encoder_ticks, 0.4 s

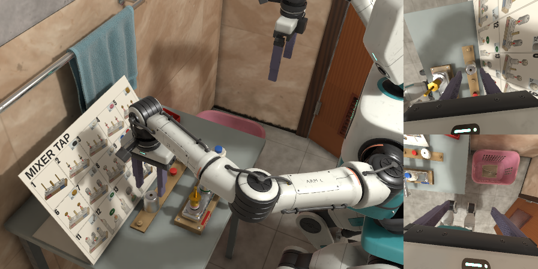R joints 127 25 -91 92 125 -103 71, 389 -86 269, 0 0 -100, 0 -100 0, 128. L joints 102 47 -96 64 96 -96 -70, 563 380 95, 0 0 -100, 100 3 0, 55. Torso joints 198. Camera 167 950 942, 30 -66 -69, -89 -45 4
3498,2334,1017,3097,3472,874,2857,128,3209,2577,959,2781,3142,953,1247,55,198

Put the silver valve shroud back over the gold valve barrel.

3499,2334,1017,3097,3472,874,2857,128,3156,2590,959,2802,3124,1005,1261,55,198
